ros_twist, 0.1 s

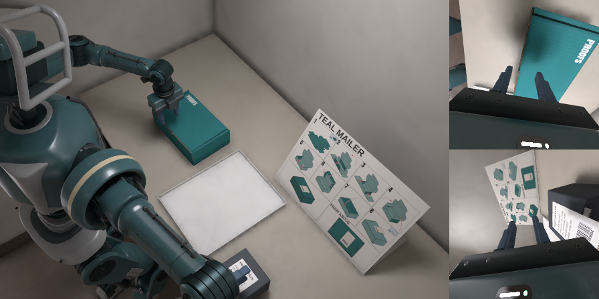R 199 -492 159, 97 -14 -20, -20 2 -98, 34. L 439 70 140, 0 0 -100, 99 -14 0, 48. Base. Camera -91 -725 1234, 41 41 -81, 69 -72 -2

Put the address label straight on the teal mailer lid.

right_twist: {linear: {x: 0.000, y: 0.000, z: 0.000}, angular: {x: 0.00, y: 0.00, z: 0.00}}
right_gripper: {position: 0.034}
left_twist: {linear: {x: 0.000, y: 0.000, z: 0.000}, angular: {x: 0.00, y: 0.00, z: 0.00}}
left_gripper: {position: 0.048}
cmd_vel: {linear: {x: -0.141, y: 0.107}, angular: {z: -0.18}}
